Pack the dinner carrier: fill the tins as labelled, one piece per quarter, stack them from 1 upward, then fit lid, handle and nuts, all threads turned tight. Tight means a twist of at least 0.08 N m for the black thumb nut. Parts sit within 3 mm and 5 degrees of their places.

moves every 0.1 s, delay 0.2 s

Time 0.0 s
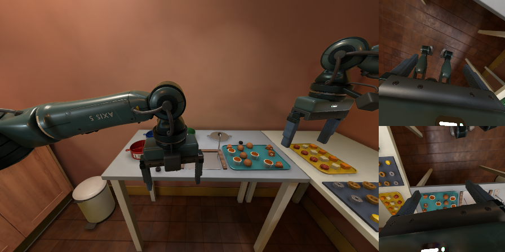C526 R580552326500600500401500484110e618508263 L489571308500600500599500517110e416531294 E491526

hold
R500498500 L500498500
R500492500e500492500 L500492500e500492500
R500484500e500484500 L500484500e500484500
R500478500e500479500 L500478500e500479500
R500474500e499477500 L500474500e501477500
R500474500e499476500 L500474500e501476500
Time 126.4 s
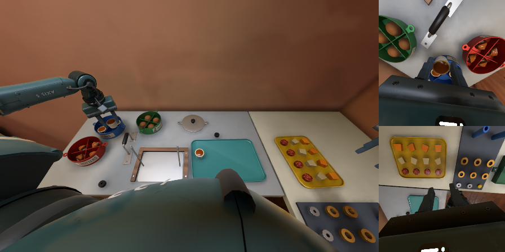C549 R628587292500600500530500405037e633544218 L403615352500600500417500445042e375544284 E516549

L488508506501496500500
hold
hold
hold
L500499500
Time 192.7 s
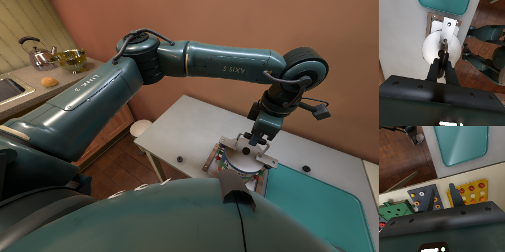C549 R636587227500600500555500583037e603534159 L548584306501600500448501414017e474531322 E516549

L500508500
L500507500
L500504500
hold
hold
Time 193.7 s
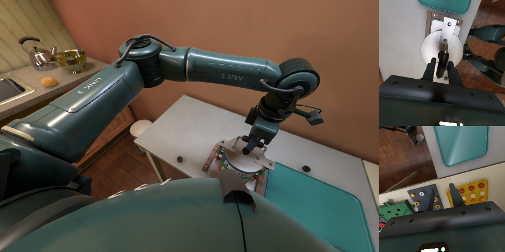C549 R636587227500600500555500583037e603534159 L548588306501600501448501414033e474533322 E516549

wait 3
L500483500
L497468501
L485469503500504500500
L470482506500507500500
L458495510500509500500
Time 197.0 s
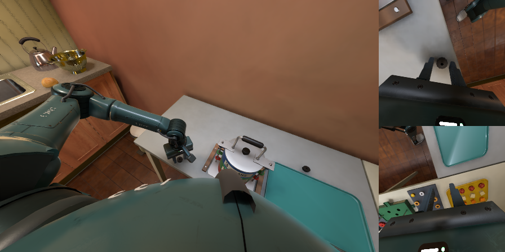C549 R636587227500600500555500583037e603534159 L487641318500600500409500458038e418558321 E516549

L500500500
L500500500500500500496
hold
L500500500500500500496
L500500500500500500496
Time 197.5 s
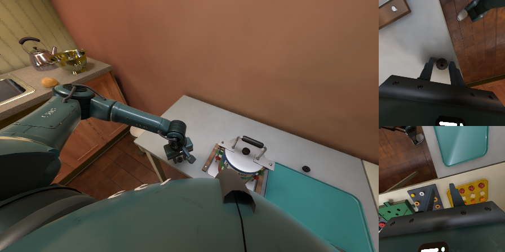C549 R636587227500600500555500583037e603534159 L487642318500600501409500458034e418559320 E516549

L500500500500500500496
L500500500500500500496
L500500500500500500496
L500500500500500500496
hold
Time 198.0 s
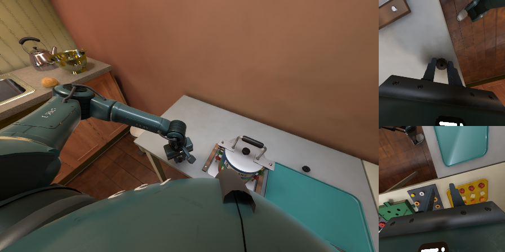C549 R636587227500600500555500583037e603534159 L487642318500600501409500458026e418559320 E516549

L500500500500500500496
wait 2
L500490501
L501479501500499500500
L507468500500495500500
L514462499500491500500
L524457499500489500500e517480510
L530454499500487500500
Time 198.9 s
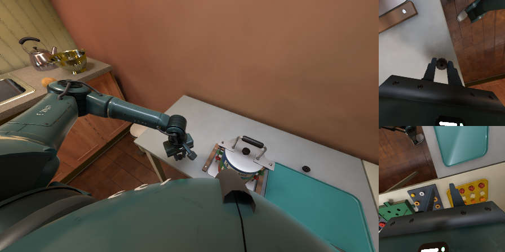C549 R636587227500600500555500583037e603534159 L489632319500600501411500454026e418554322 E516549

L533453498499487500500
L533454498499487500500
L533454499500486500500
L534454499500486500500
L534454499500487500500
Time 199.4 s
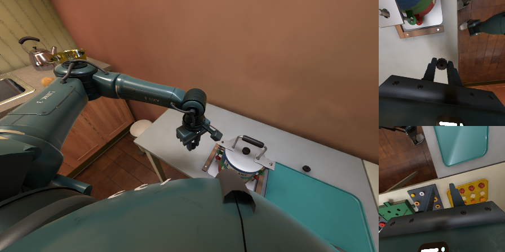C549 R636586227500600500555500583037e603534159 L504609318500600500423500436026e430545326 E516549

L534457499500487500500
L536468498500486500500
L537483498500487500500
L526504499501489500500
L513518500501492499500
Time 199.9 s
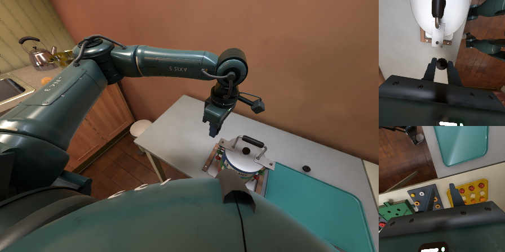C549 R636586227500600500555500583037e603534159 L522586317500600500442500419026e448534327 E516549

L503517501500496499500
L500507500
hold
hold
L500504500500499500500
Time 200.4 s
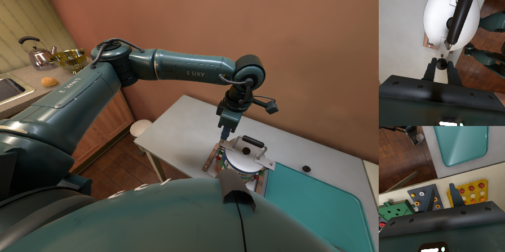C549 R636586227500600500555500583037e603534159 L530590317500600500452500412026e456536327 E516549

L500508500500498500500
L501510500500498500500
L501510499500498500500
L501511499500497500500
L500511499
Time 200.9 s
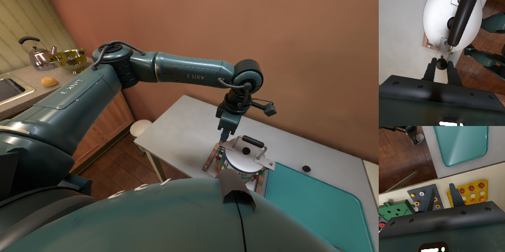C549 R636586227500600500555500583037e603534159 L530593317500600500454500411026e456537327 E516549

L500509500500498499500
L500506500
L500505500500499500500
L500504500
hold
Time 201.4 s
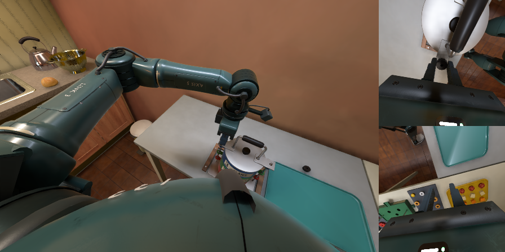C549 R636586227500600500555500583037e603534159 L530598316501600500458501409026e456540327 E516549

L501501500
hold
hold
hold
hold
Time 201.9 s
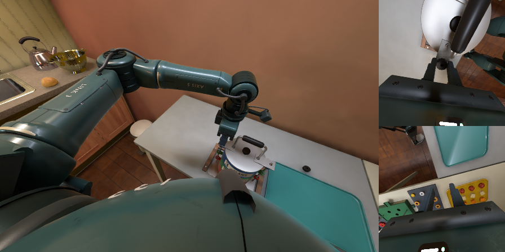C549 R636586227500600501555500583037e603534159 L530599317500600500458500409026e456540327 E516549

hold
L501501499500523500500
L500501499500546500500
L500501499500555499500
L500501499500556500500
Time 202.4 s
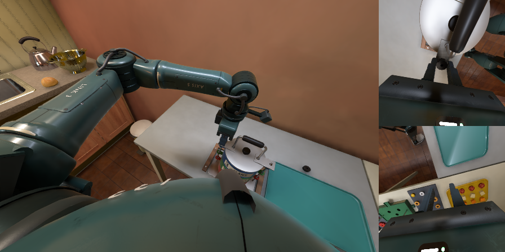C549 R636586227500600500555500583037e603534159 L530599317500600500439500421026e456540327 E516549

L500501499500556500500
L500501499500556500500
L500501499500557500500e499497500
L500501499500557500500
L500501500500556500500
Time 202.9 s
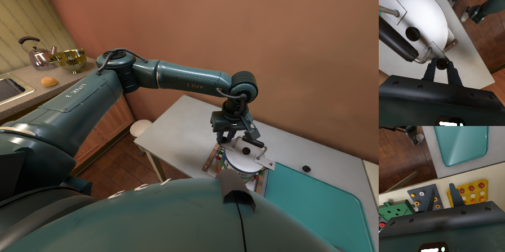C549 R636586227500600500555500583037e603534159 L530599316500600500400500500026e456540327 E516549

L499501500500556500500
L499501500500556500500
L500501500500555500500
L500501500500555500500
L500501500500556500500
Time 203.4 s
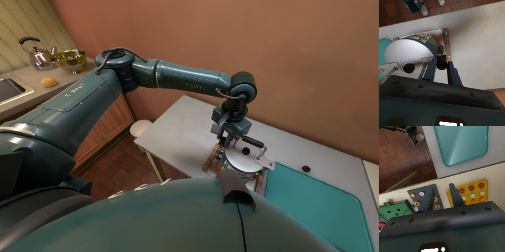C549 R636587227500600500555500583037e603534159 L529599317500600501449500586026e455540327 E516549

L500501500500556500500
L500501500500556500500
L500501500500556500500
L500501500500556500500
L500501500500556500500
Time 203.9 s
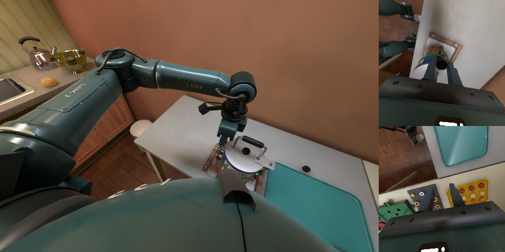C549 R636587227500600500555500583037e603534159 L529599317501600500547499588026e455540327 E516549

L501501500500555500500
L501501500500555500500
L501501500500556500500
L501501500500556500500
L501501500500556500500
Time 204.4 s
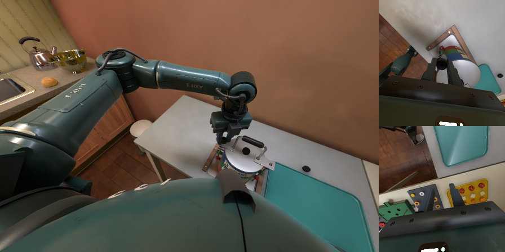C549 R636587227500600500555500583037e603534159 L530599317500600500600500495026e455540327 E516549

L501501500500555500500
L501501500500555500500
L501501500500556500500
L501501500500553500500
L501501500500537500500
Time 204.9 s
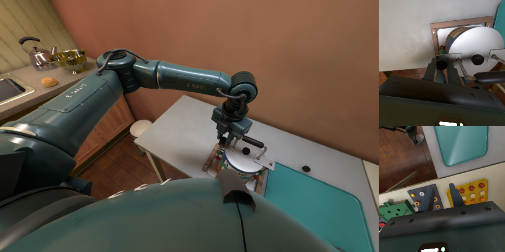C549 R636587227500600501555500583037e603534159 L530599317500600500547500412026e456541327 E516549

L501501500500519500510
L501501500500507500506
hold
L500500500
L500500500500496499500
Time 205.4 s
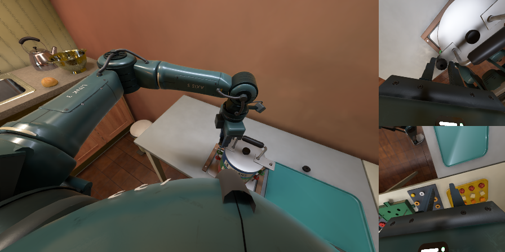C549 R636587227500600500555500583037e603534159 L530599317500600500502500400032e456541327 E516549

L500500500500477500500e499497501
L500500500500456500500
L500499500501447500500
L499500500500445500500
L500500500500445500500
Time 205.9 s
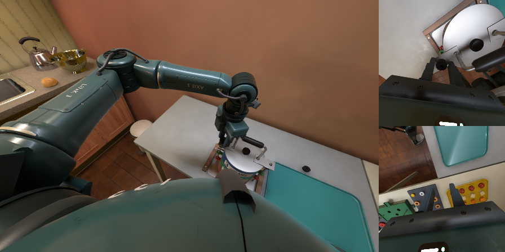C549 R636587227500600500555500583037e603534159 L530600317500600500535500406032e456540327 E516549

L500500500500445500500
L500500500500445500500
L500500500500444500500
L500500500500444500500
L500500500500444500500
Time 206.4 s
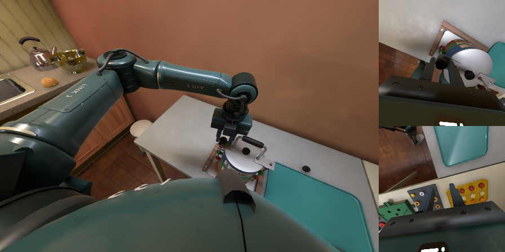C549 R636587227500600500555500583037e603534159 L530599317500600500598500480032e456540327 E516549

L500500500500445500500e499498501
L500500500500445499500
L500499500500444499500
L499500500500445500500
L499500500500445500500
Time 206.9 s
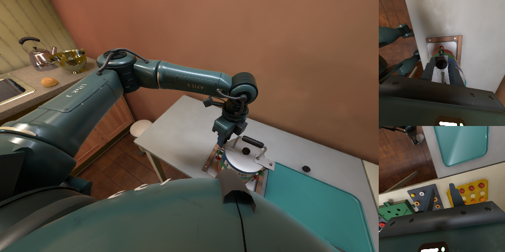C549 R636587227500600500555500583037e603534159 L530599317500600500567500574032e456540327 E516549

L500500500500444500500
L500500500500445500500
L500500500500445500500
L500500500500445500500e500498501
L500500500500444500500
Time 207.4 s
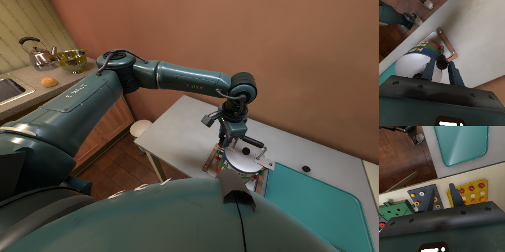C549 R636587227500600500555500583037e603534159 L530599317500600500471500596032e455541327 E516549

L500499500500444500500
L500500500500444500500
L500500500500444500500
L500500500500445500500
L500500500500445500500
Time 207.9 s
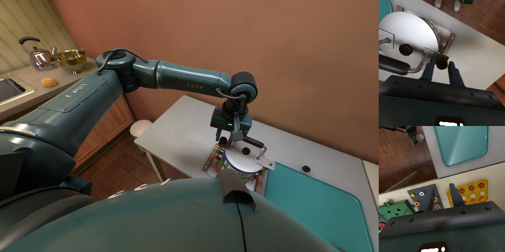C549 R636587227500600500555500583037e603534159 L530599317500600500403500525032e455540327 E516549

L500500500500444500500e500498501
L500500500500444500500
L500500500500447500500
L500500500500463500500
L500500500500482500500
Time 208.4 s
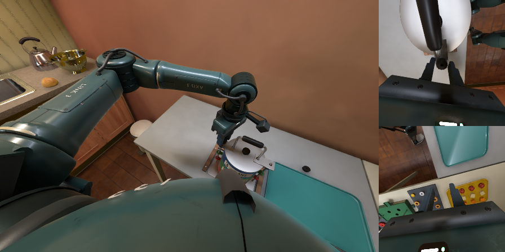C549 R636587227500600500555500583037e603534159 L530599317500600500429500430032e455540327 E516549

L500500500500493500500
hold
hold
L500500500500501500496
hold
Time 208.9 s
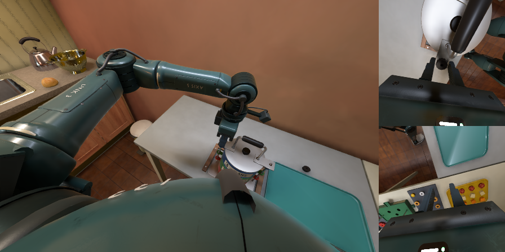C549 R636587227500600500555500583037e603534159 L530599317500600500459500409032e456540327 E516549

L500500500500500500496
hold
hold
hold
L500500500500523500497
L500500500500546500500
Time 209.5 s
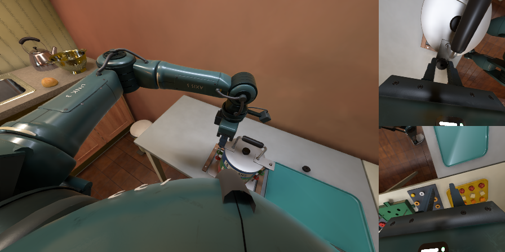C549 R636587227500600500555500583037e603534159 L530599317500600500458500409026e456540327 E516549

L500500500500555500500
L499500500500555500500
L499500500500556500500
L499500500500556500500
L499500500500556500500
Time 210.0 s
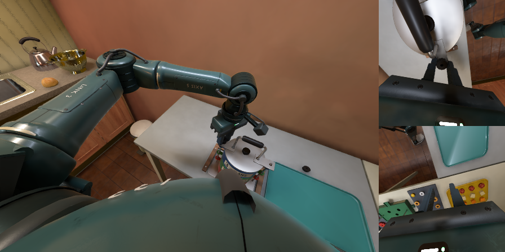C549 R636587227500600500555500583037e603534159 L530599317500600500408500461026e455541327 E516549

L499500500500556500500
L499500500500556500500
L499500500500555500500
L499500500500556500500
L499500500500556500500
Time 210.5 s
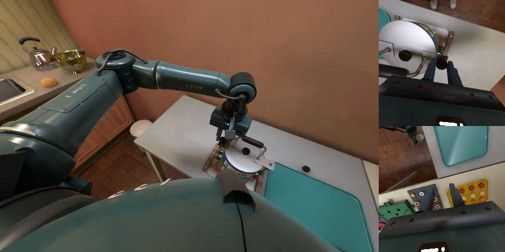C549 R636587227500600500555500583037e603534159 L529599317501600500419500558026e455541327 E516549

L499500500500556500500
L499500500500556500500
L499500500500556500500
L499500501500555500500
L499500501500555500500
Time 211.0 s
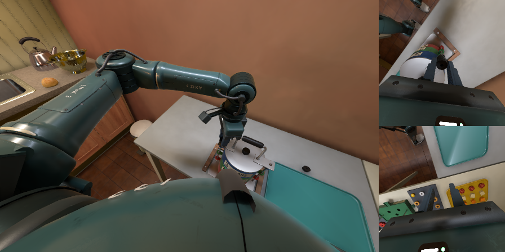C549 R636587227500600500555500583037e603534159 L529599317501600500509500600026e455541327 E516549

L499500501500556500500
L500500501500556500500
L500500501500556500500
L500500500501556500500
L500500500501555500500
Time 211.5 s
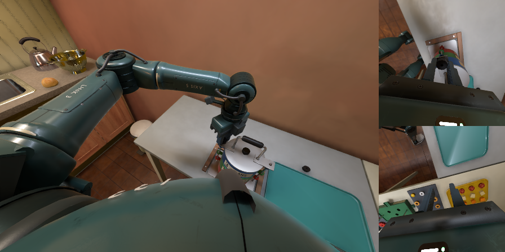C549 R636587227500600500555500583037e603534159 L529599317500600500590500544026e455541327 E516549

L500500500500556500500
L500500500500556500500
L500500500500555500500
L500500500500556500500
L500500500500556500500
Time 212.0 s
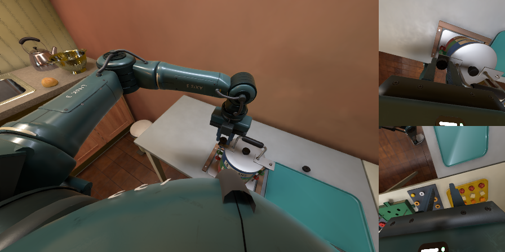C549 R636587227500600500555500583037e603534159 L530599317500600500584500446026e455541327 E516549

L500500500500552500500
L500500500500537500500
L500500500500520500506
hold
hold
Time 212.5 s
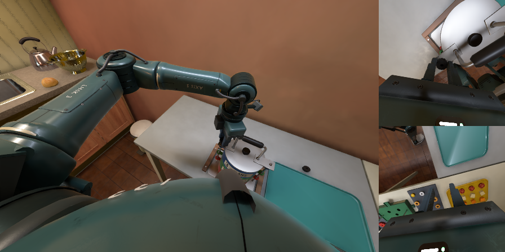C549 R636587227500600500555500583037e603534159 L530600317500600500508500400026e455541327 E516549

L500500500500500500500
L500500500500496500500
L500500500500477500500e501497501
L500500500500457500500
L500500500500447500500
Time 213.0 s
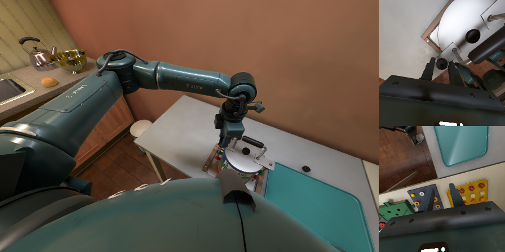C549 R636587227500600500555500583037e603534159 L530600317500600500504500400032e455541327 E516549

L500500500500444500500
L500500500500444500500
L500500500500445500500
L500500500500445500500
L500500500500445500500
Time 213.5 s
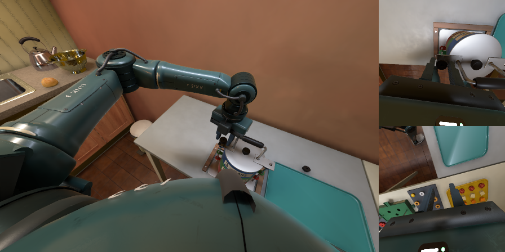C549 R636587227500600500555500583037e603534159 L530599317500600500582500443032e455540327 E516549

L500500500500444500500
L500500500500445500500e500498501
L500500500500444500500
L500500500500444499500
L500500499500444499500
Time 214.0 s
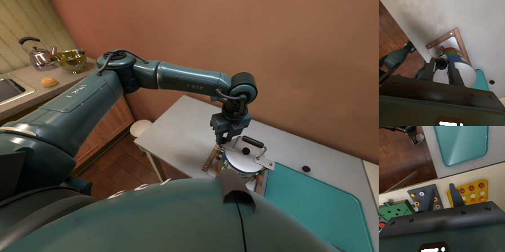C549 R636587227500600500555500583037e603534159 L530599317500600500592500540032e456540327 E516549

L499500500500444500500
L500500500500444500500
L500500500500445500500
L500500500500445500500e500498501
L500500500500444500500
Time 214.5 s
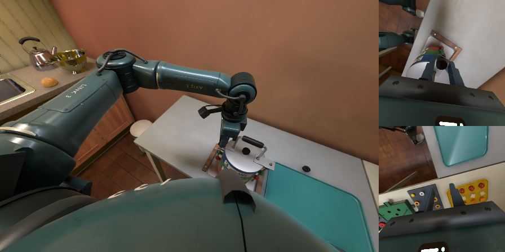C549 R636587227500600500555500583037e603534159 L530599317500600500512500599032e455541327 E516549

L500500500500445500500
L500500500500445500500
L500500500500445500500
L500500500500444500500
L500500500500444500500
